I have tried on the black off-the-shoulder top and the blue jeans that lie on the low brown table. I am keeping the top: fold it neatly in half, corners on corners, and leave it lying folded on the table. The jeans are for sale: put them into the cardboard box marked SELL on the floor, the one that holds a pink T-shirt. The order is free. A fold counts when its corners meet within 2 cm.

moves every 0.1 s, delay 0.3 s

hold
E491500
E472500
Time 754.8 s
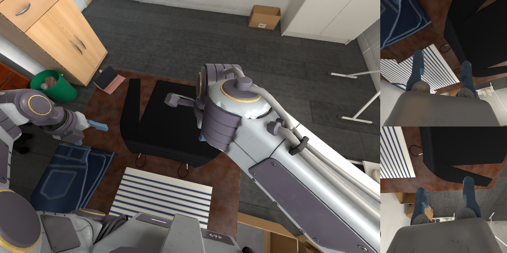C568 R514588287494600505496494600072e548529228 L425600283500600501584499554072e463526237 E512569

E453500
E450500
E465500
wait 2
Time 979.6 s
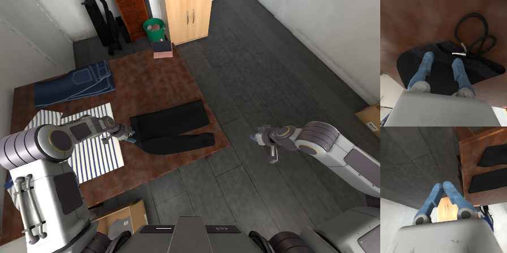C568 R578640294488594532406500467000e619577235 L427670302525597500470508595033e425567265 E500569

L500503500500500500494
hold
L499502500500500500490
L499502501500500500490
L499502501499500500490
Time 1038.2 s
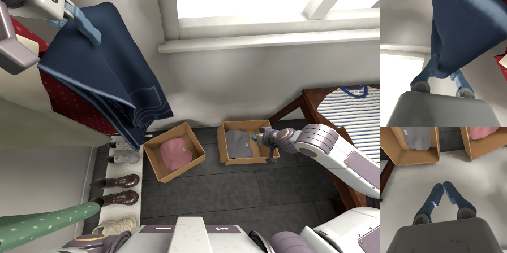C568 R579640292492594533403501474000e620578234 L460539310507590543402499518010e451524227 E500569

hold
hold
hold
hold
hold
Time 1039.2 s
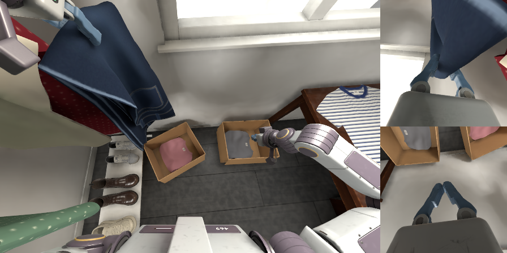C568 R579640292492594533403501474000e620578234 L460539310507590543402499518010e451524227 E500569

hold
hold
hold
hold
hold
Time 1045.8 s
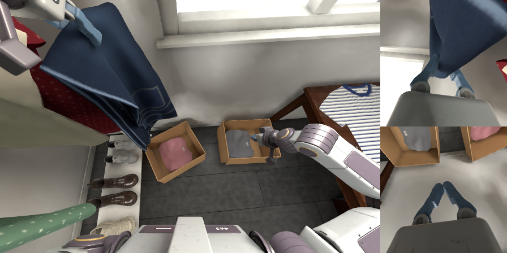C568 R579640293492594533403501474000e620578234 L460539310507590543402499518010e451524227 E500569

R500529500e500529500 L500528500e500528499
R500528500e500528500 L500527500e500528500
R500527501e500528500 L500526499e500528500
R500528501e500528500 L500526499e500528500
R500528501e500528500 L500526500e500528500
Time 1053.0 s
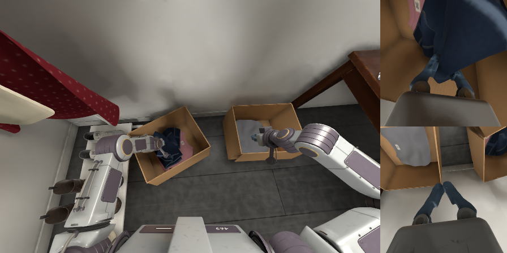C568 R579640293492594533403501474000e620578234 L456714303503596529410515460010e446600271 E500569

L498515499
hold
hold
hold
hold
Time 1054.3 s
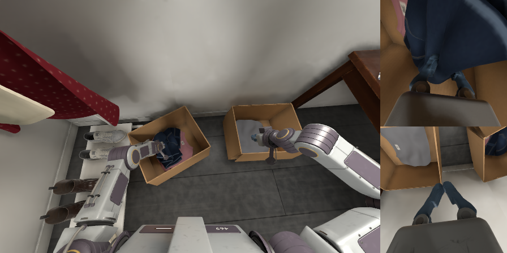C568 R579640293492594533403501474000e620578234 L454726301504596529409515461018e447616266 E500569

L500442501500500500517
L501433501
L502429500
L505428499
L506428499500500500503
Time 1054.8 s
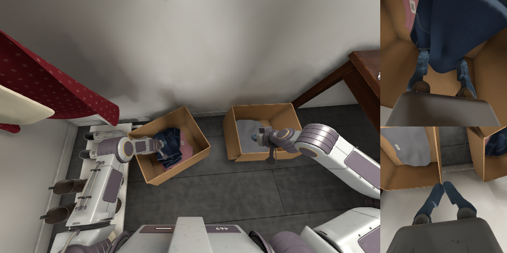C568 R579640293492594533403501474000e620578234 L455712301504595529410516460055e445603270 E500569

L508428499
L510428499
L511428499499500500500
L511428499499500500504
L512429499
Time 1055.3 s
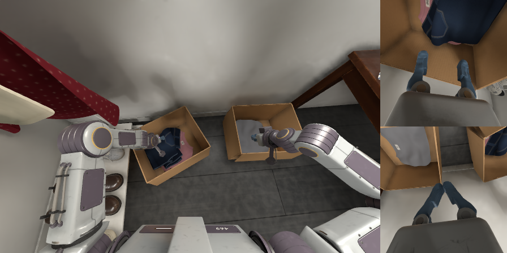C568 R579640293492594533403500474000e620578234 L457683301504595530410516460058e443575272 E500569

L511430499
L510436499
L509444499499500501503
L507456499
L506468499
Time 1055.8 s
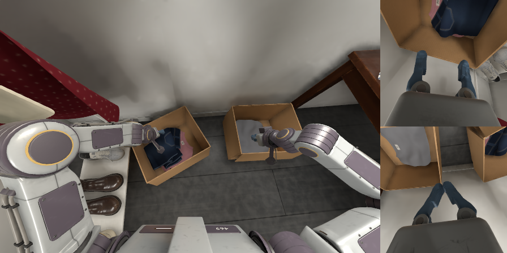C568 R579640293492594533403500474000e620578234 L461655301504595530410516460062e443551262 E500569

L503481500
L502491500500500500500
hold
hold
hold
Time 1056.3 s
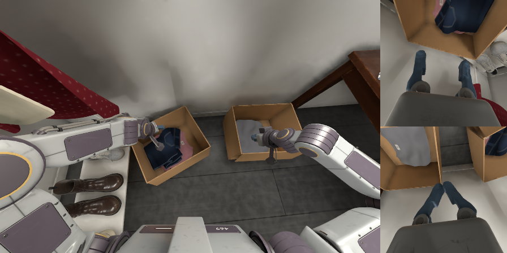C568 R579640292492594533403501474000e620578234 L464640300503596529410515460065e443539253 E500569

hold
hold
hold
hold
hold
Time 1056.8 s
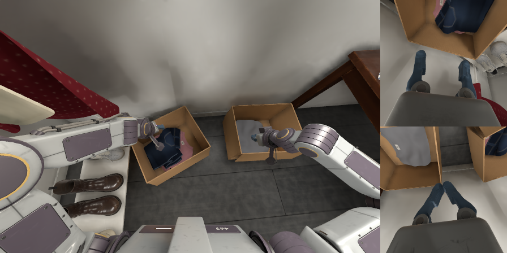C568 R579640293492594533403501474000e620578234 L464640300503596529410515460065e443539252 E500569

hold
hold
hold
hold
hold
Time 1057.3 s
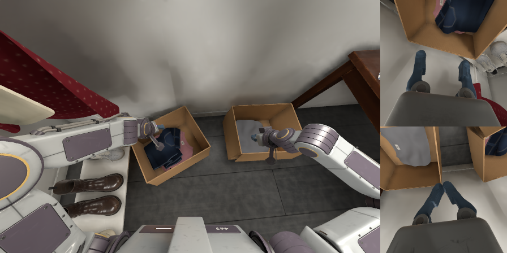C568 R579640293492594533403501474000e620578234 L464640300503596529410515460065e443539252 E500569

done
